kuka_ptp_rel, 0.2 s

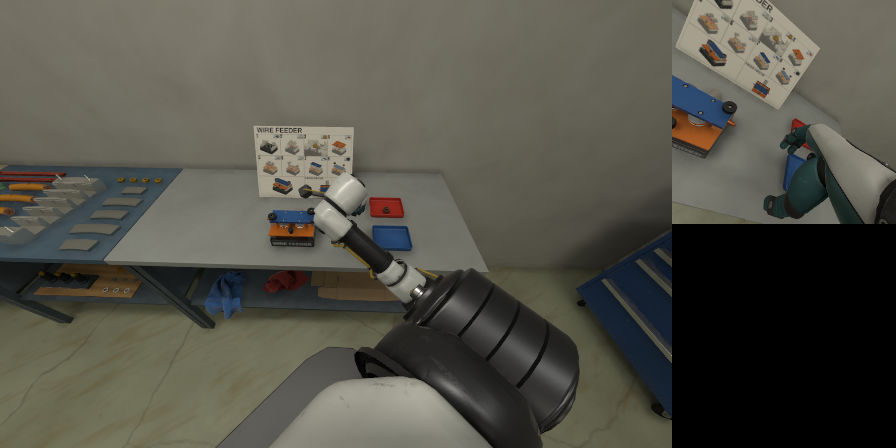R joints 4 31 127 0 -110 58, 383 -404 173, 0 0 -100, 58 -81 0, 70, tips 15 4 124, 24 89 125, 6 89 125, -10 40 66, -21 39 60. Torso joints 432. Base. Head -43 47. Camera 50 -59 675, 50 -46 -73, -68 -74 0

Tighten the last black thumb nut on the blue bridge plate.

END
